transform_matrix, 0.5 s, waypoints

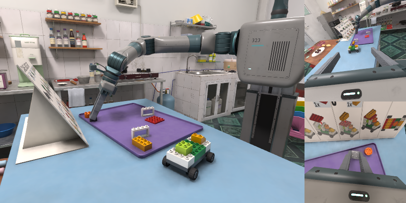R 737 -504 868, 39 -20 -90, -46 -89 0, 30. L 562 303 1109, 25 -90 -35, -97 -20 -17, 128. Base. Camera 1102 204 1135, -70 -67 -26, -69 72 1
right matrix: 0.798 -0.456 0.394 0.737 -0.409 -0.890 -0.202 -0.504 0.443 0.000 -0.897 0.868; gripper: 0.030
left matrix: -0.082 -0.966 0.247 0.562 -0.378 -0.199 -0.904 0.303 0.922 -0.167 -0.348 1.109; gripper: 0.128
base: 0.000 0.000 0.000

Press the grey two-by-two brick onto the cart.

right matrix: 0.808 -0.435 0.398 0.734 -0.390 -0.900 -0.193 -0.483 0.442 0.000 -0.897 0.883; gripper: 0.020
left matrix: -0.083 -0.965 0.247 0.562 -0.378 -0.199 -0.904 0.303 0.922 -0.168 -0.348 1.109
